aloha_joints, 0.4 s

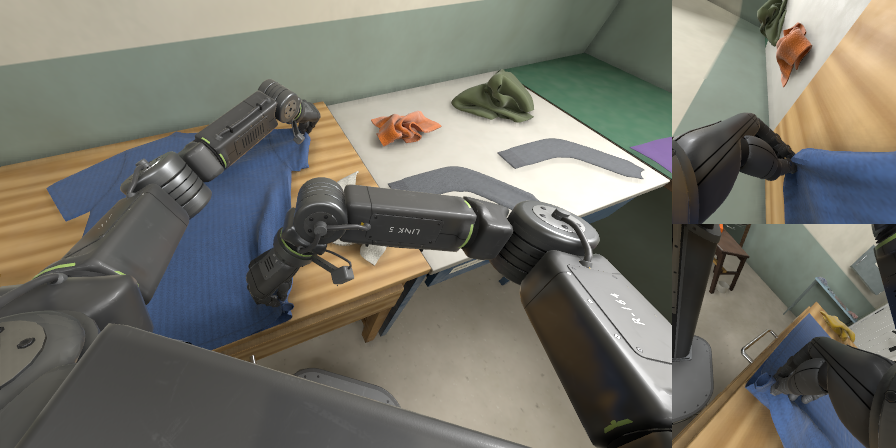R joints 71 3 -86 109 -89 65 149, 251 156 197, 0 1 -100, -67 75 0, 0, tips 13 33 106, 18 45 106, 7 46 107, -11 39 102, -24 40 92. L joints 65 30 -57 56 49 -47 -20, 743 269 180, 31 33 -89, -81 58 -6, 0, tips 12 -31 105, 18 -41 105, 3 -40 106, -10 -39 103, -23 -40 92. Torso joints 661. Base. Head 14 54. Camera 125 20 640, 56 14 -82, 25 -97 0
[1.137, 0.527, -1.002, 0.974, 0.854, -0.812, -0.355, 0.00, 0.012, -0.031, 0.105, 0.018, -0.041, 0.105, 0.003, -0.040, 0.106, -0.010, -0.039, 0.103, -0.023, -0.040, 0.092, 1.238, 0.056, -1.508, 1.894, -1.559, 1.143, 2.598, 0.00, 0.013, 0.033, 0.106, 0.018, 0.045, 0.106, 0.007, 0.046, 0.107, -0.011, 0.039, 0.102, -0.024, 0.040, 0.092, 0.661, 0.000, 0.000, 0.000, 0.251, 0.951]

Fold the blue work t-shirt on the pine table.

[1.146, 0.487, -1.013, 0.941, 0.799, -0.812, -0.301, 0.00, 0.018, -0.068, 0.085, 0.015, -0.022, 0.095, 0.004, -0.030, 0.101, -0.010, -0.039, 0.103, -0.023, -0.040, 0.092, 1.239, 0.076, -1.504, 1.900, -1.550, 1.148, 2.583, 0.00, 0.018, 0.075, 0.083, 0.015, 0.023, 0.095, 0.004, 0.033, 0.100, -0.011, 0.039, 0.102, -0.023, 0.040, 0.092, 0.661, 0.000, 0.000, 0.000, 0.251, 0.951]
